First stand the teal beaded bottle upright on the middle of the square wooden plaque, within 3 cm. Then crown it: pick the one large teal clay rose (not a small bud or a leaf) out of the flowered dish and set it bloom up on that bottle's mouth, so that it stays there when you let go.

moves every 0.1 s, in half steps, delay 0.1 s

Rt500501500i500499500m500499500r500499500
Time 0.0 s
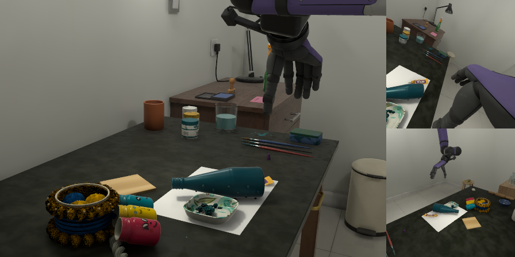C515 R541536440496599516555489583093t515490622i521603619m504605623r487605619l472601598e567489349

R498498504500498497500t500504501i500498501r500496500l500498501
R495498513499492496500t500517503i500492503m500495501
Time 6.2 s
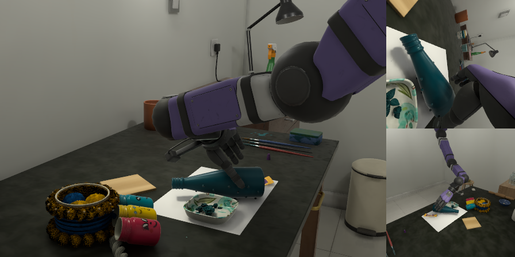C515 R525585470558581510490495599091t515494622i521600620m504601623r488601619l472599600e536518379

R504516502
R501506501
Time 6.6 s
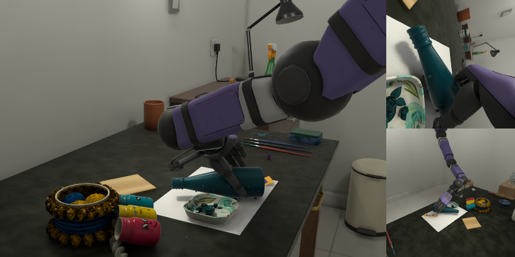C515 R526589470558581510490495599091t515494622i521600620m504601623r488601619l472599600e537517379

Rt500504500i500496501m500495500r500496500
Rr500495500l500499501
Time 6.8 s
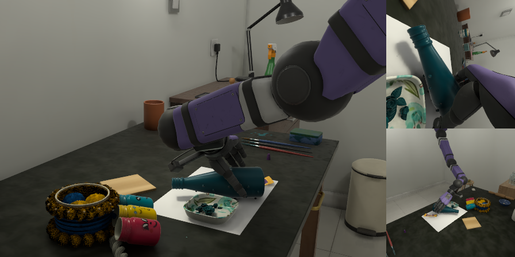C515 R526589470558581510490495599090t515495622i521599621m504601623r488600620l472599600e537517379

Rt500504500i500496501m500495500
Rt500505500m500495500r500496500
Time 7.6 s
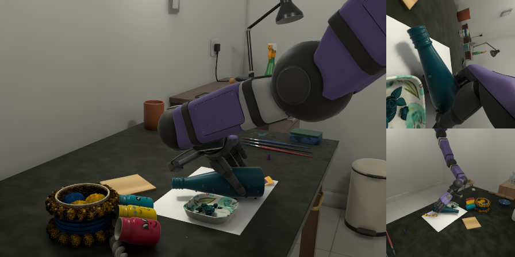C515 R526589470558581510490495599071t515504622i521593622m504589623r488590620l472596601e537517379

Rt500499500i500492501m500499500r500496500
Rt500506500m500499500r500493500l500493503
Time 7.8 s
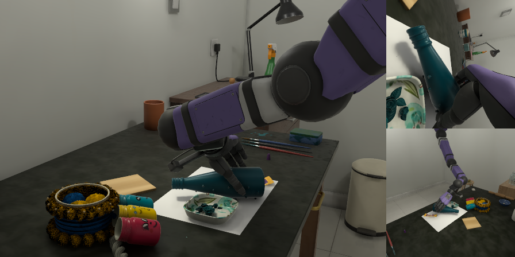C515 R526589470558581510490495599067t515504622i521585623m504587623r488587620l472594603e537517379

Rt501523498i500491500m500495499l500489504
Rt502537494i499482499m500490499l500491503
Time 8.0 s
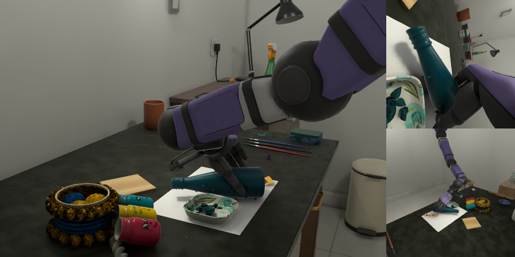C515 R526589470558581510490495599067t515504622i521585623m504587623r488583620l472590604e537517379

Rt502539493i499479499m500489499
Rt503539491i499476498m500487499r500495499l500497501
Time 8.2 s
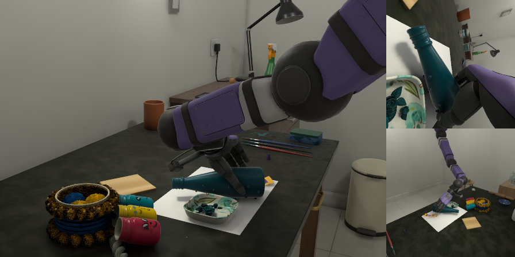C515 R526589470558581510490495599063t515507622i521585623m504586623r488582620l472583606e537517379

Rl500497501
Rr500494500
Rt503539490r500495500
hold
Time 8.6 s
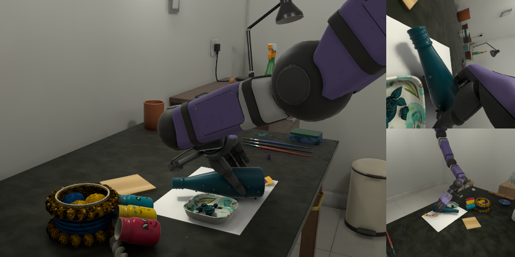C515 R526589470558581510490495599062t515507623i521585623m504585623r487580619l472580607e537517379

R501494501500500503500
R501484501500500508500
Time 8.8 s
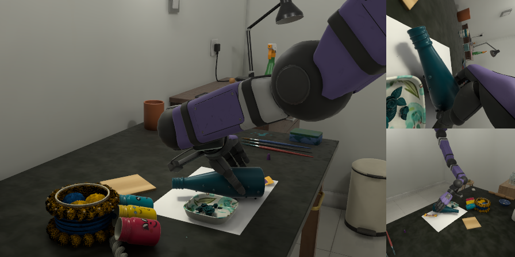C515 R526589470558581510490495599062t515508623i521585623m504585623r487580620l472580607e537517379

R503468503500500514500
R501452501498500521500
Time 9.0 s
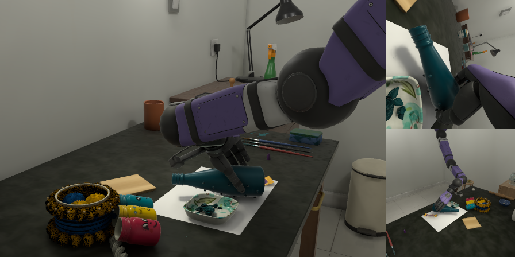C515 R526587470555583510490495599062t517508623i521585623m504585623r487580620l472580607e538519378

R500440500498500530500t500538489i500474497r501495499
R500436497496500534500
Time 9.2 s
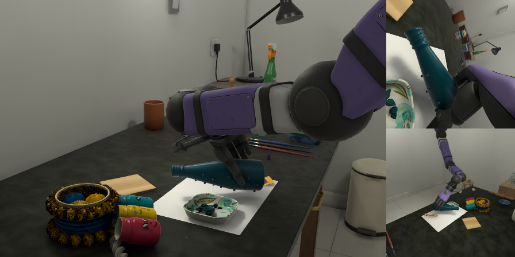C515 R526582470548587509490495599061t517509623i521585623m504585623r487579619l472580607e542523376

R499440499496500537500
R494446500498500538500
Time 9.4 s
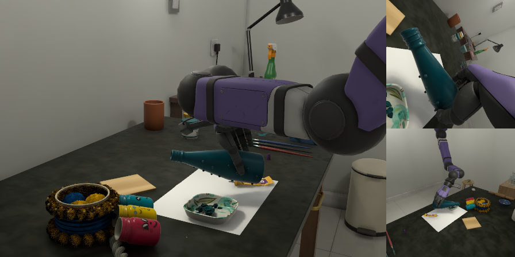C515 R526575469536593508491495599061t517509623i522586623m503585623r488578619l472580607e546526374

R493458498496500540500
R489470497496500540500
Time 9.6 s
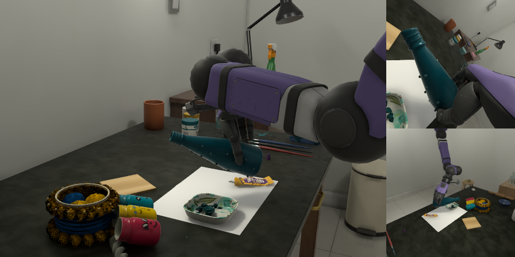C515 R525570469523597507492495600061t517510623i522586623m503585623r488578619l472580607e550528373

R487478498498500538500
R489484497496498537500t499536490m501488498r500496500
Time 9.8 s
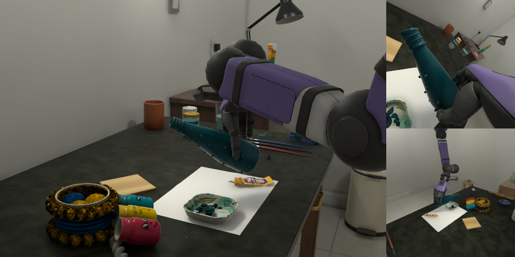C515 R522567469505600505493495600061t516510623i522586623m503585623r488578619l472580607e555532371

R490488496496498534500
R492490497498500530500
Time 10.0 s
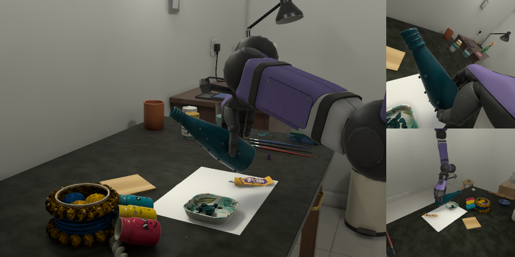C515 R521566468496600504492496600061t515509623i522586623m504585623r488579619l472580607e558533370

R490492498498500527500
R490492498498500524500
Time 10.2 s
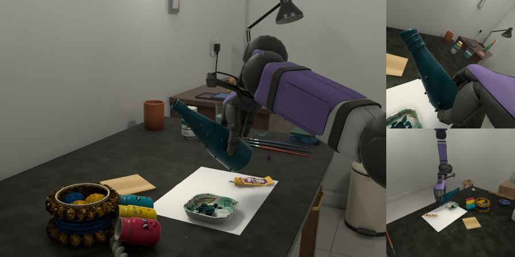C515 R520566468486599503493496600061t514510623i522586623m504585623r488579619l472580607e562535368

R493490498498502521500
R492492497498502521500
